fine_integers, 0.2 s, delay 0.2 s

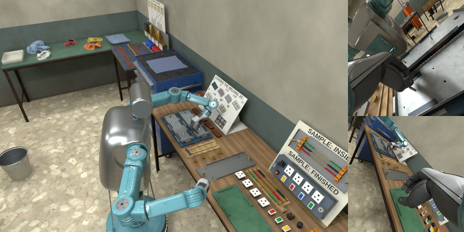R 391 -437 192, 15 21 -97, 55 79 26, 22, tips 15 29 124, 22 65 125, 4 65 125. L 503 233 50, -15 -5 -99, 95 28 -16, 14, tips 17 -33 123, 21 -61 123, 4 -64 124. Base. Camera 173 -1203 1198, 10 81 -57, 99 -15 -4
39057,-43697,19205,9074,28956,3845,2168,1485,2868,12401,2158,6549,12542,407,6523,12536,50344,23261,4978,-18212,-24398,2057,1404,1650,-3338,12263,2061,-6110,12318,436,-6374,12376,0,0,0

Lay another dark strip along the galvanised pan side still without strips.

39138,-43672,19171,9079,28966,3837,2208,1469,2874,12403,2155,6555,12541,404,6541,12543,49741,23222,5472,-19021,-24563,599,3298,1462,-1723,12493,2115,-6408,12564,432,-6402,12597,7,7,-2
